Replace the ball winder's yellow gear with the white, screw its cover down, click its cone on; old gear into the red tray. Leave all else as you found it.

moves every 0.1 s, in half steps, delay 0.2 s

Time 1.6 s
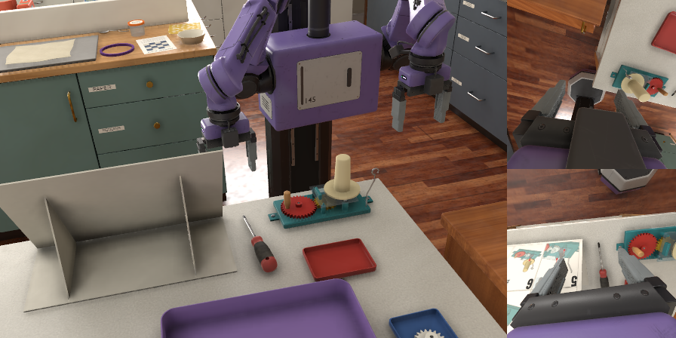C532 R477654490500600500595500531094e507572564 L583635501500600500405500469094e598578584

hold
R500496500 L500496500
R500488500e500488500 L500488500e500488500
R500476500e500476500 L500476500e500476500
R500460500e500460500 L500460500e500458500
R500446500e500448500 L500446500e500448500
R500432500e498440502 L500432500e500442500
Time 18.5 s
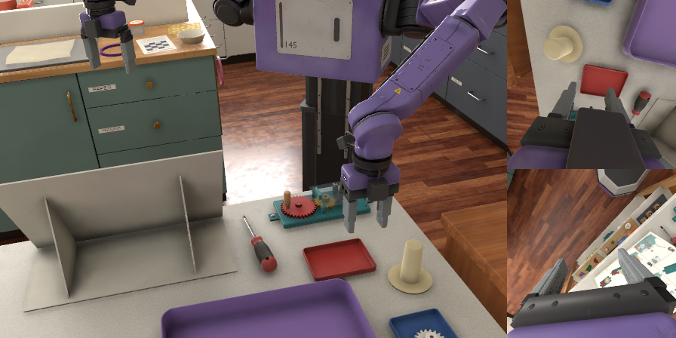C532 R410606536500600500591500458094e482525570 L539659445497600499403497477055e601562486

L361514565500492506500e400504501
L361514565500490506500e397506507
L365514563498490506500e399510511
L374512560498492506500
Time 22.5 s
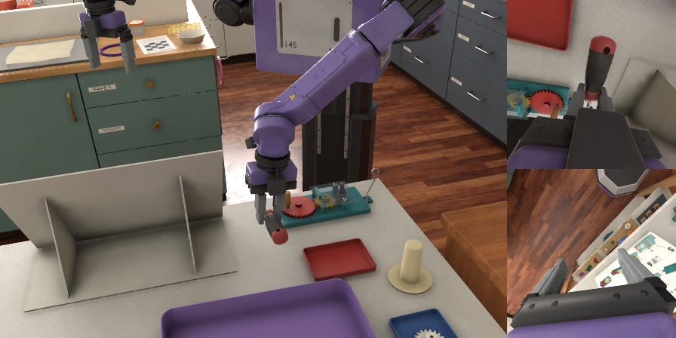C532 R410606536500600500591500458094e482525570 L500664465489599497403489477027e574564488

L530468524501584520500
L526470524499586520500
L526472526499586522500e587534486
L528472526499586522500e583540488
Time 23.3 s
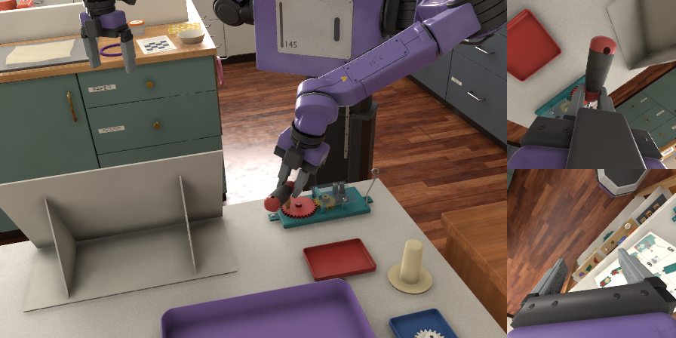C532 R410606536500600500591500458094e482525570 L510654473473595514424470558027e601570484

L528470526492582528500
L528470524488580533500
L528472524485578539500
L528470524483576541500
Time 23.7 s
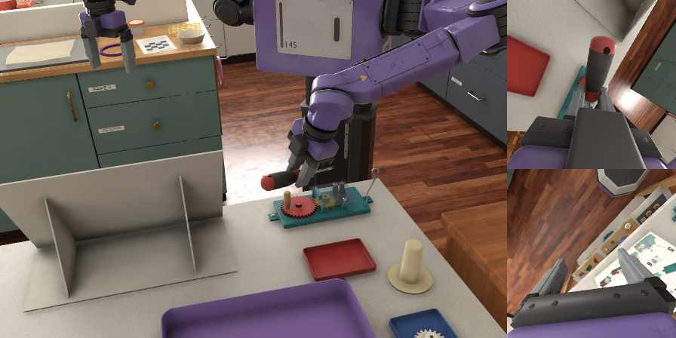C532 R410606536500600500591500458094e482525570 L514649477468592523461465585027e610575484

L528470524483576543500
L526468524483574543500
L526470524483576545500
L528470526483574545500e549534519
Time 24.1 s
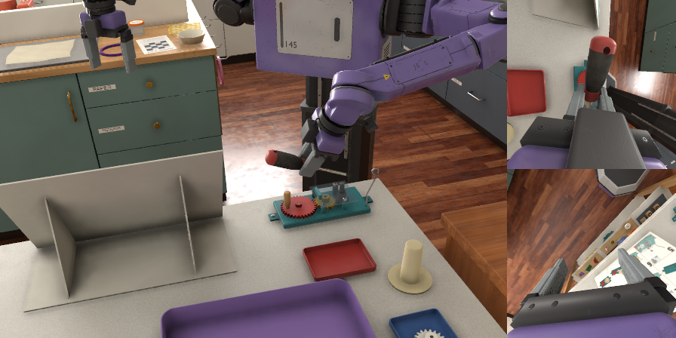C532 R410606536500600500591500458094e482525570 L519645480459586530505469595027e620580487

L528470526481574545500e545534519
L530470524483572543500e535530516
L528472524483568539500e529524514
L525476520486558533500
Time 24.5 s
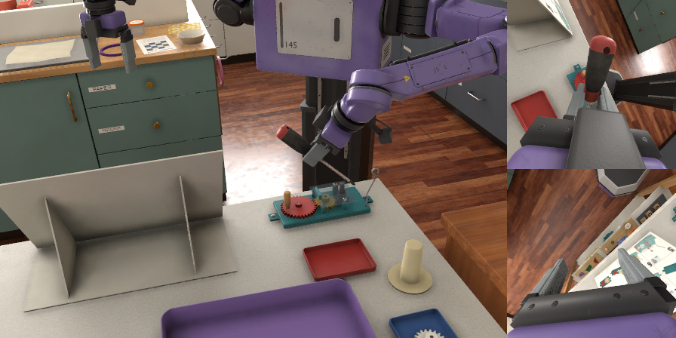C532 R410606536500600500591500458094e482525570 L523640484453579539547485587027e627585489

L517482515490544525500
L511490509493528516500
L506494504497514508500
L502498502
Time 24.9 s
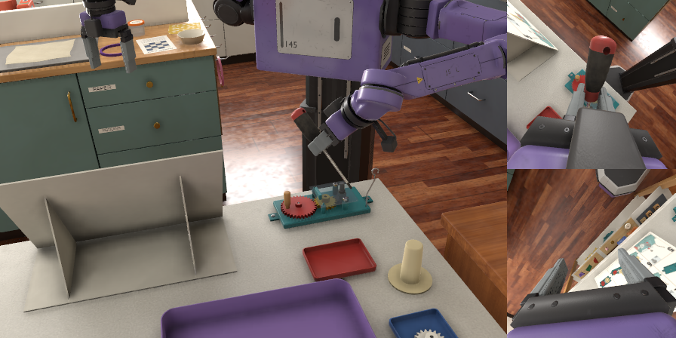C532 R410606536500600500591500458094e482525570 L526637487453575547570499572027e630587491

hold
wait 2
R502502498
R509510493502498498500
R519524483502496494500e486500501
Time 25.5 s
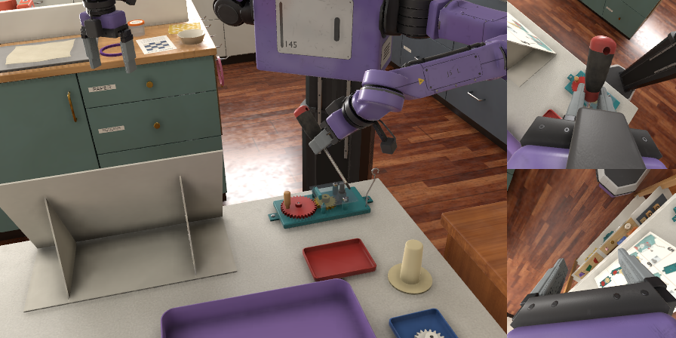C532 R410606536500600500591500458094e482525570 L526637487453574548572500570027e630587491

R530538472505494490500e474500504
R545552461507492486500e461498507
R559562452509492485500e451500507
R574572447509492485500e443500508
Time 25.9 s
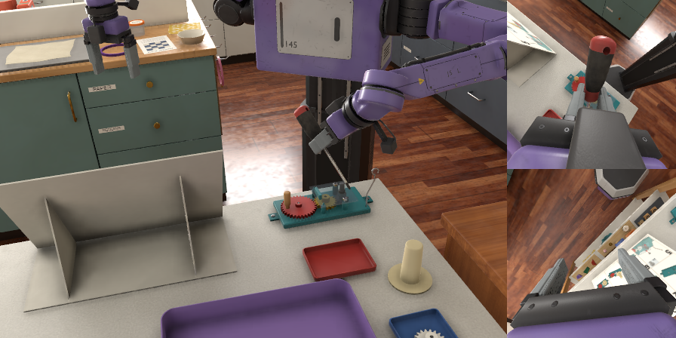C532 R414611532504600502592497460094e479525570 L527637487453574548572500570027e630587491

R588576442509494485500e435502512
R604576437507496486500e427504515
R617570430503500488500e419508519
R632556419497502492500e412510524
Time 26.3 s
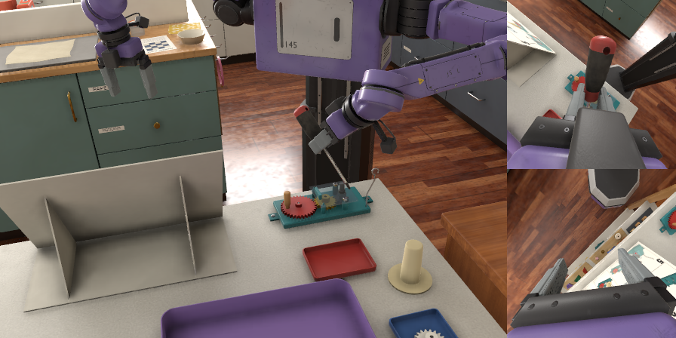C532 R426622524512599508593492463094e470525572 L526637487453574548572500570027e630587491

R643532407486504493500e408514528
R653506396474506492500e406518534
R657490398466514494500e408524534
R652488412462524495500e412530530
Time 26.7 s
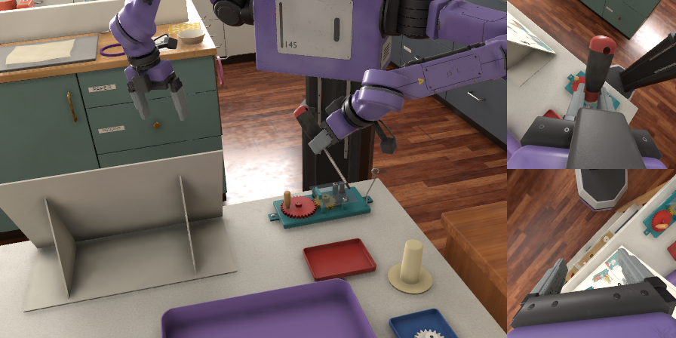C532 R447629511516599505592487462094e457527575 L526637487453574548572500570027e630587491

R643496435464534494500e422532523
R637502455465538490500e433534516
R634500469465538484500e441534510
R638492479464534476500e447532509
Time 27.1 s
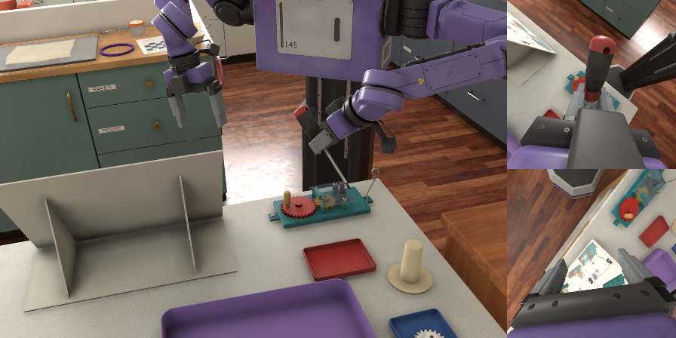C532 R469629499517597485585478453094e445531578 L526637487453574548572500570027e630587491

R639478487464530468500e451532509
R639466495467524460500e455530509
R632456505471518456500e459530509
R621452512475512454500e465526510
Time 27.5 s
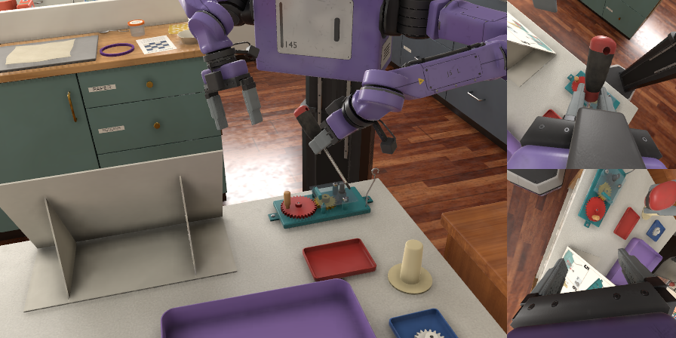C532 R490626496525590464572457445094e438536579 L526637487453574548572500570027e630587491

R607452517481508457500e469524508
R589456520487504461500e476520506
R571462519490502469500e480518505
R549472515493500478500e486514503
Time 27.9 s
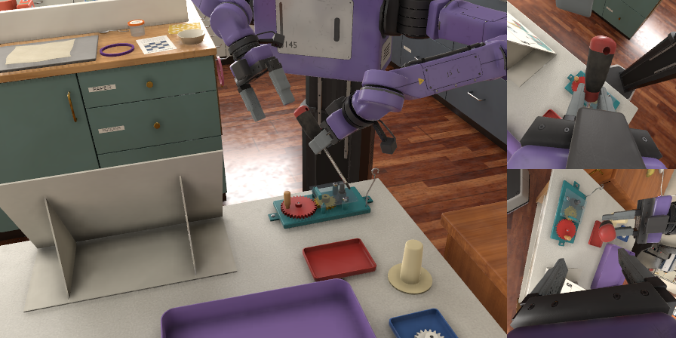C532 R507619498542577452557437447094e434539580 L526637487453574548572500570027e630587491

R529482510e490510501
Re494506500
hold
R502500502500500498500
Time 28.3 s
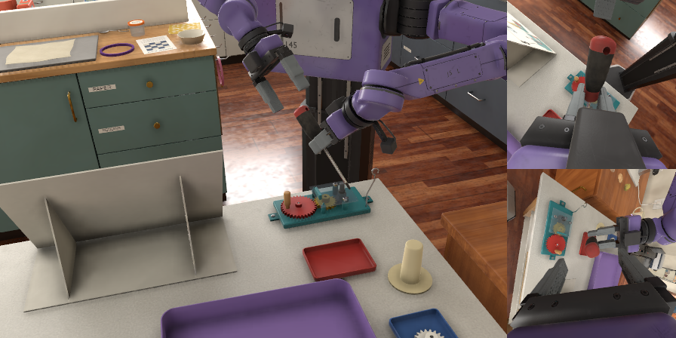C532 R514615500549571450550430449094e432541581 L526637487453574548572500570027e630587491

hold
hold
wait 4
R513516489500500502462
R526534478
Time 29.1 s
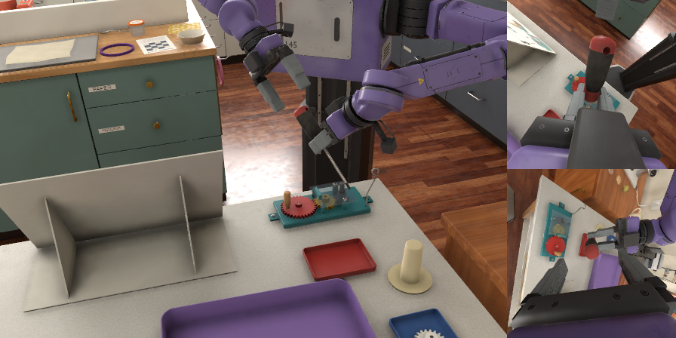C532 R514615500549571450550430449094e432541581 L526637487453574548572500570027e630587491

R538552464
R545560457500502500500
R543558459
R536552466
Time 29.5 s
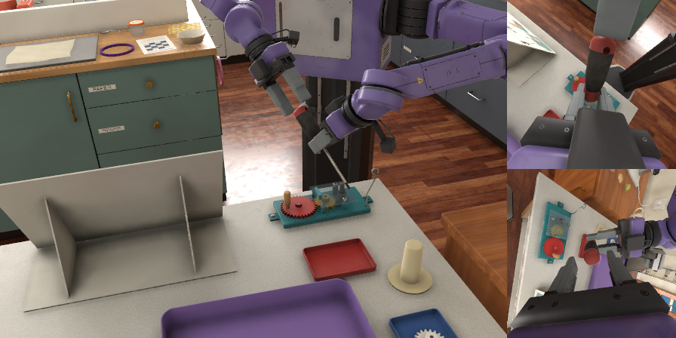C532 R518621496549571450550430449056e442537573 L526637487453575548572500570027e630587491

R526542474
R518532477
R511520483
hold
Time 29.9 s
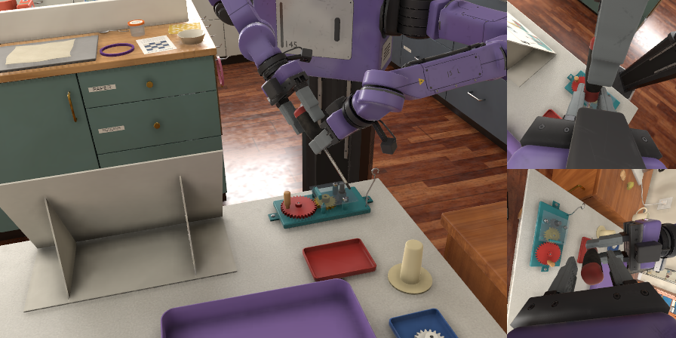C532 R524629491549571450550430449056e465529567 L527637487453574548572500570027e630587491

hold
R500500500500500502460
R500498502500500502460
R500498500500500500460
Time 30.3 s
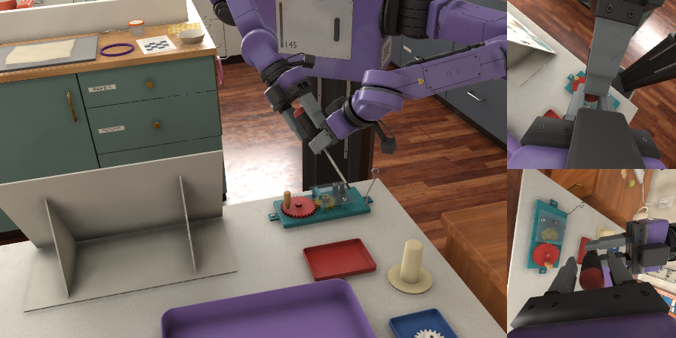C532 R524630490548571449549430449047e469529566 L526637487453574548572500570027e630587491

R498500500500500500490
R498500500500500500490
R498500500500500500490
hold
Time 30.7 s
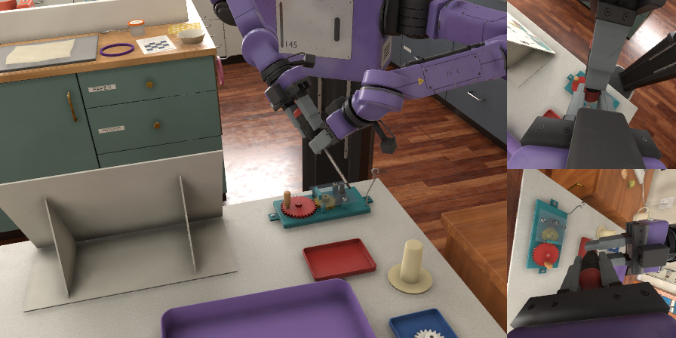C532 R524630490548571450550430449030e468529566 L526637487454574548572500570027e630587491

hold
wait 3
L500500500500500502533
hold
hold
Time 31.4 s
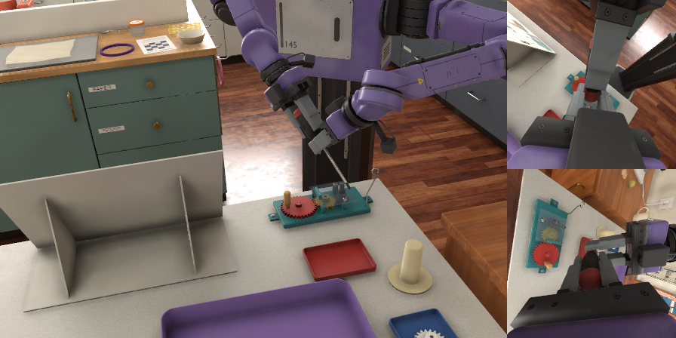C532 R524630490548571450550430449030e468529566 L526637487453574548572500570029e630587491

L500498500500500500500
L506488494500500500520
L519470483
L540454471498496498500
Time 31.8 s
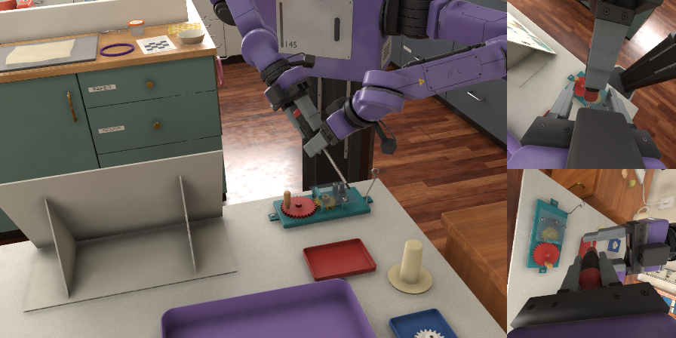C532 R524630490548572450550430449030e468529566 L526637487453574548572500570075e630587491

L569446462496490496500
R508500507506502502500 L594464470495480492500
R513500511513508509500 L615498488493470487500
R521496517525516516500 L628532507491460483500
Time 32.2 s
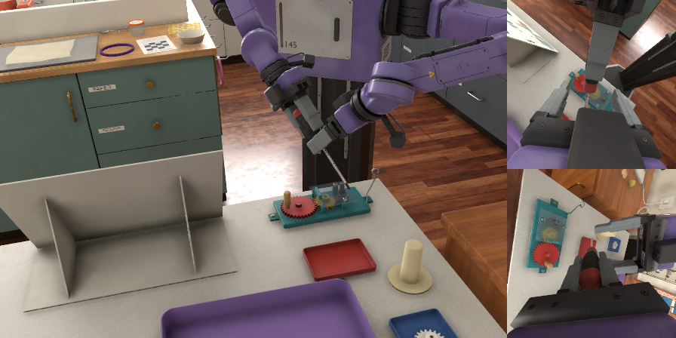C532 R524630490548572450550430449030e467529566 L533631483452575546570500572080e636585495

R524494526536522524500 L633554519489454481500
R532492536548528529500e486534465 L635562525489452481500
R541492547556528534500 L632562527489452481500
R547490551562530536500 L621556524491458483500
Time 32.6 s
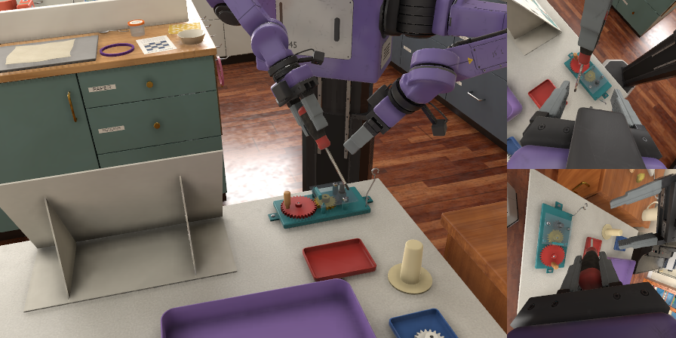C532 R527630492538581456551442436030e456536561 L552634483451581532553499584080e653588512

R549488553562532536500 L597546518493466485500
R545494551560530536500 L565532512495478490500
R541508547552528534500e603516463 L536518508
R532524536540522527500e586522466 L516510503500494496500e507496518
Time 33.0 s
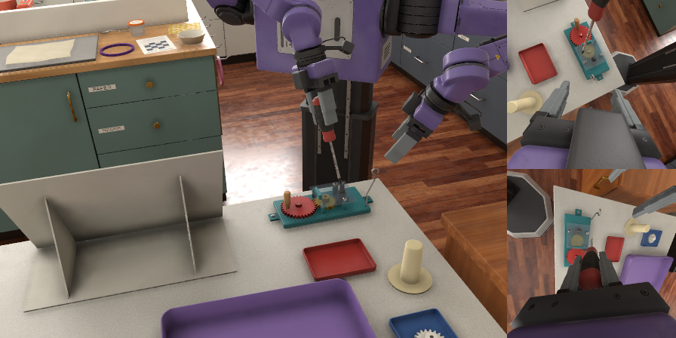C532 R533629499515597480546475415030e468537556 L569642486452586517534500594080e662592530

R520538523525514518500e558524472
R509536511e531518480
hold
L498498502
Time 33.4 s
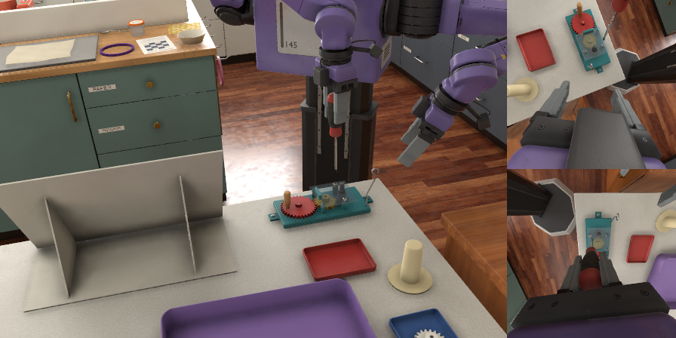C532 R538632505501600500538499407030e479540551 L573644487453587515530500595080e663591533

R498504500
hold
hold
hold
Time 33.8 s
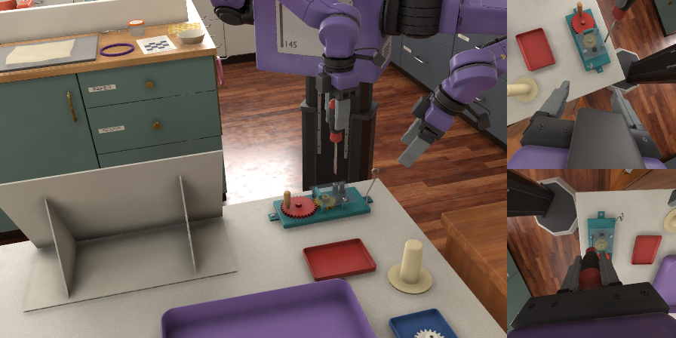C532 R538634505500600501537501407030e479541550 L572644487453587515530500595080e663591533

hold
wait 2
R502502500
R502508498
R502514498
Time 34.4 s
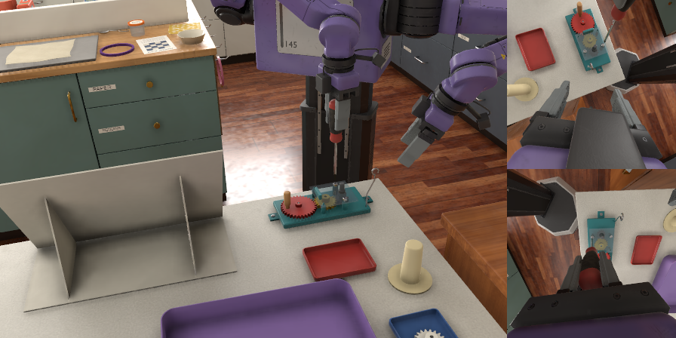C532 R538635505500600500537500407030e480541550 L573644487453587515530500595080e663591533

R500518498
R500520500
R500518500
R500514502
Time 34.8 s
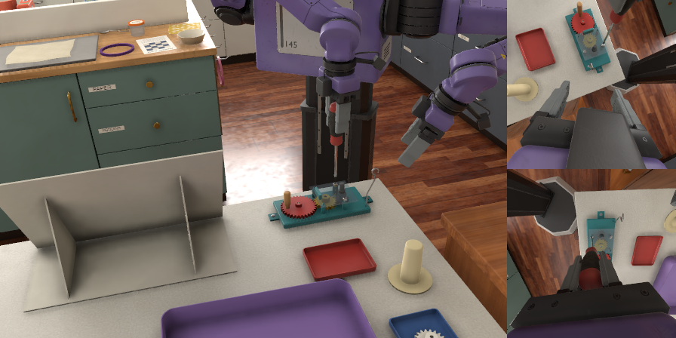C532 R539637505500600500537501407030e480542549 L573644487453587515530500595080e663591533

R500508500500492500500
R500508500498452500500e483518487
R500508500500406500500e466534476
R500508500500366500500e450550469
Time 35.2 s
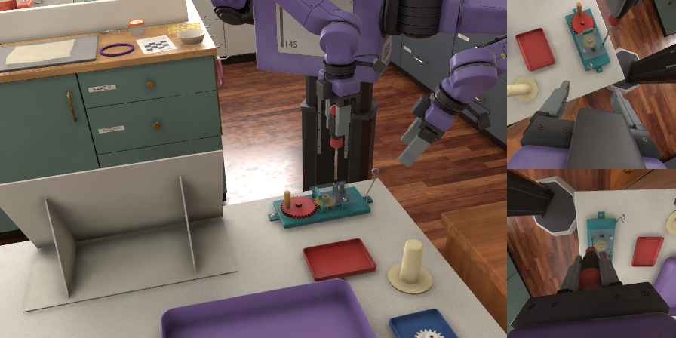C532 R539638505500600500542500409030e480543549 L573644487453587515530500595080e663591533

R498506500500346500500e444560464
R498506500502340498500
R498506500502338498500e446570466
R500506500502336498500
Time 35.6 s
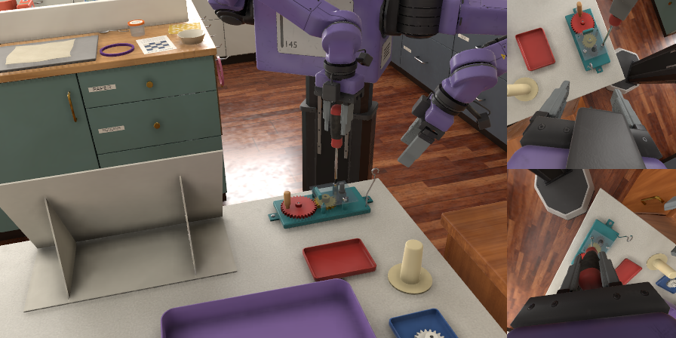C532 R539638505499600499592501460030e473550544 L573644487453587515530500595080e663591533

R500506500502336498500e454578471
R500504500502336498500
R500504500502336498500e462584475
R500504502502336498500
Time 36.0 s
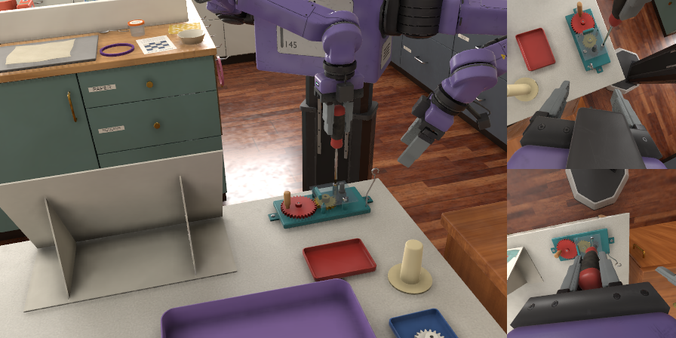C532 R539638505499600499590501543030e466560540 L573644487453587515530500595080e663591533

R500504502502336498500e471580482
R500504502502336498500e477580484
R500504502504336500500
R500504502504338500500e487580489
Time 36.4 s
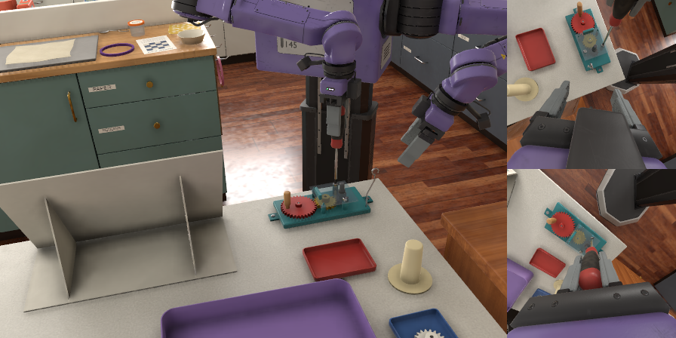C532 R539638505500600498527502596030e462571537 L573644487453587515530500595080e663591533

R500504502504338500500
R500504502504338500500e497582492
R500504502504336498500
R500504502504336498500e498580498
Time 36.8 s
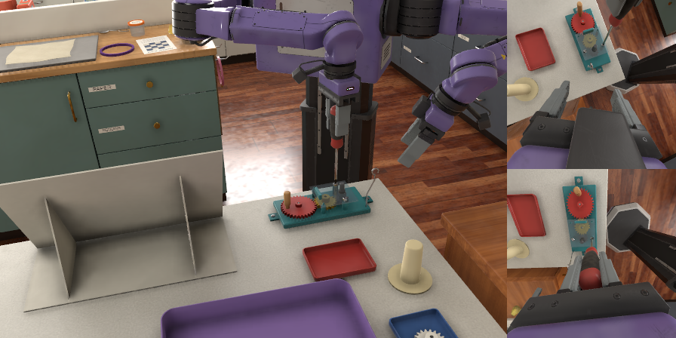C532 R539638505500600499445501583030e461581536 L573644487453587515530500595080e663592533

R498504502504336500500
R500504504504336500500e510578501
R500504504504344500500
R498506504504384500500
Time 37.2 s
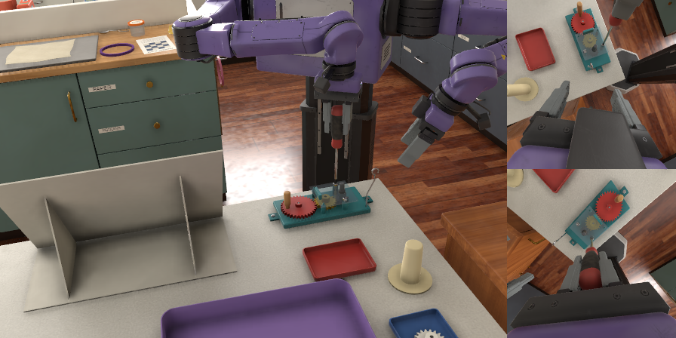C532 R539638504500600499401501513030e461592535 L573644487453587515530500595080e663592533

R498506502504430500500
hold
hold
hold
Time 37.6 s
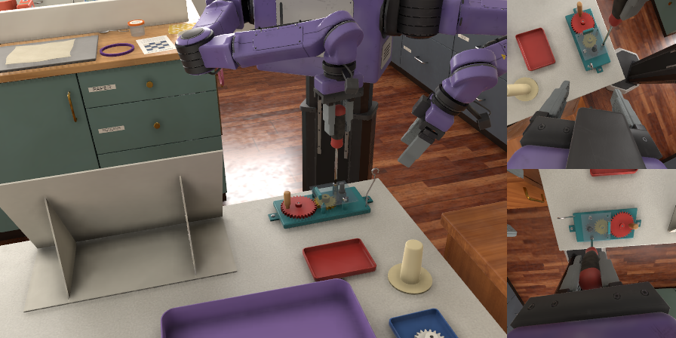C532 R539638504501600500407501464030e462598536 L573644487453587515530500595080e663591533

hold
R498498502
R498490504
hold
R498490504502508502500
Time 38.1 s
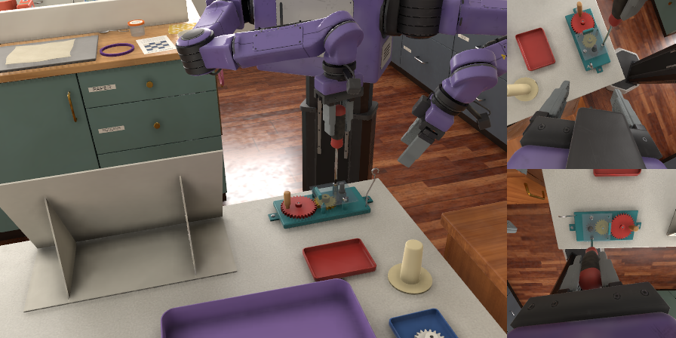C532 R539638504501600500407501462030e462598536 L573644487453587515530500595080e663591533

R500494502500548502500e500480498
R500496500500594500500
R500498500500634500500e490448499
R498498500500654500500
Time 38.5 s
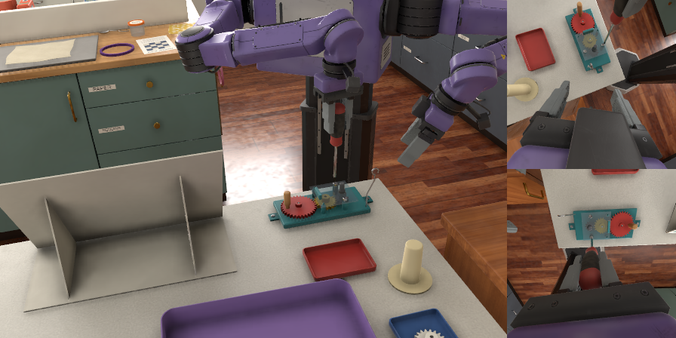C532 R539637505500600501404500472030e462595535 L572644487453587515530500595080e663591533

R498498500500660500500e494430502
R498498500498662500500e496430504
R500498502498662500500
R500500502500662500500e499432508
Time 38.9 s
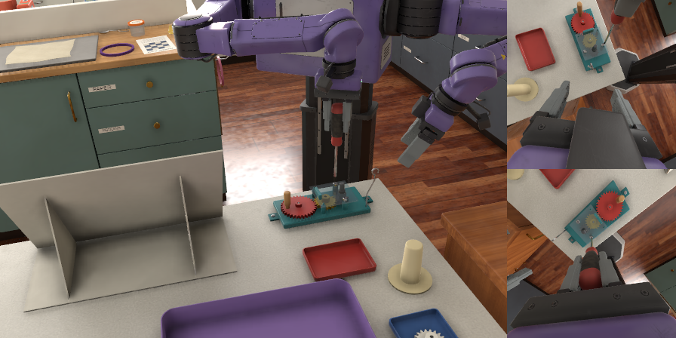C532 R539637505500600501412500548030e460585536 L572644487453587515530500595080e663591533

R500498500500662500500
R500498500500662500500e509432511
R500498500500662500500
R500498500500662500500e517432515
